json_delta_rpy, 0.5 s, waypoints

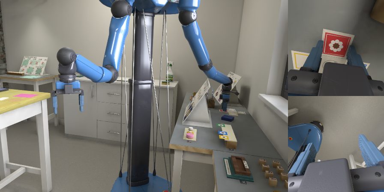R 359 -531 1038, 0 0 -100, 0 -100 0, 94. L -21 700 840, -1 0 -100, -81 59 0, 53. Base. Camera 1324 -601 1318, -89 39 -22, 39 92 4

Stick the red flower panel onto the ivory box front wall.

{"right": {"position": {"x": 0.1, "y": -0.1, "z": -0.1}}, "left": {"position": {"x": -1.7, "y": -0.8, "z": 0.1}, "rotation": {"roll": -0.3, "pitch": -0.3, "yaw": 0.0}, "grip": 0.28}, "base": {"forward": 0.3, "left": -0.1, "turn_left": 0.0}}
